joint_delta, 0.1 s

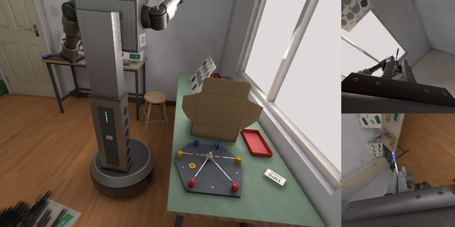R joints 117 19 -91 124 -47 -12 63, 457 72 1302, 36 69 -63, -50 -42 -75, 3. L joints 14 30 3 128 -47 13 11, 468 153 1249, 37 -89 27, 50 43 75, 22. Torso joints 852. Base. Camera -1035 -518 1395, 85 10 -52, 17 -98 7

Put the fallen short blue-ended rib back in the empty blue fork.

R500503500502501500499498 L502498497501499496500500 B526499443
